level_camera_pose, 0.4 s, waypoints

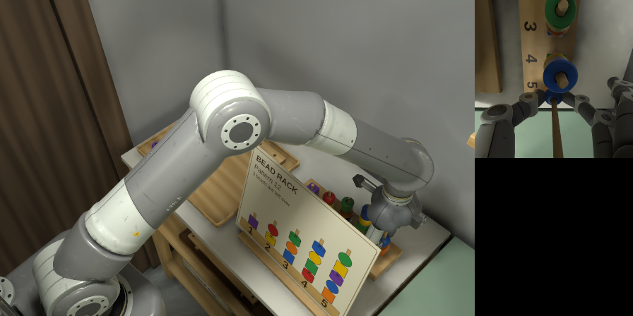R 291 1026 606, 3 100 3, 75 -5 66, 24, tips 0 -25 176, 30 95 177, 0 23 178, -30 102 174. Base. Camera 1116, -4 77 64, 100 5 0
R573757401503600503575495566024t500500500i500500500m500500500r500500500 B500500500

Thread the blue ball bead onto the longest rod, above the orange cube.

R573757401504600503575495566009t500509497i500500499m500486495r500505497
